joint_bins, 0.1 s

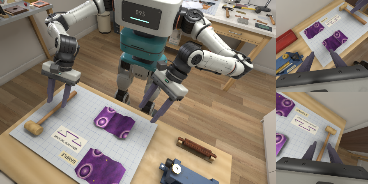R joints 75 28 -69 87 -130 94 38, 618 -172 959, 43 -14 -89, 19 -95 24, 49. L joints 67 56 -54 113 -106 82 15, 529 210 1015, 43 -27 -86, -57 -82 -3, 70. Torso joints 374. Base. Camera 847 256 1491, -63 -19 -75, -39 92 9

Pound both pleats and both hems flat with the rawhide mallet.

127 124 126 123 122 131 139 98 127 133 131 126 133 126 122 138 128 128 128 128
